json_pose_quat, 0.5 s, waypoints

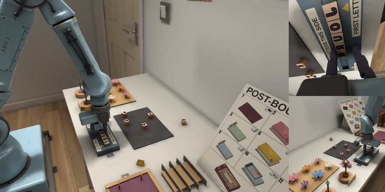R 405 9 37, 0 0 -100, -100 1 0, 32. Camera 269 -642 549, 37 78 -49, 90 -43 -1
{"arm": {"position": [0.405, 0.009, 0.037], "rotation": [0.001, 0.703, -0.712, -0.001], "gripper": 0.032}}

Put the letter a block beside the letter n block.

{"arm": {"position": [0.430, 0.003, 0.071]}}
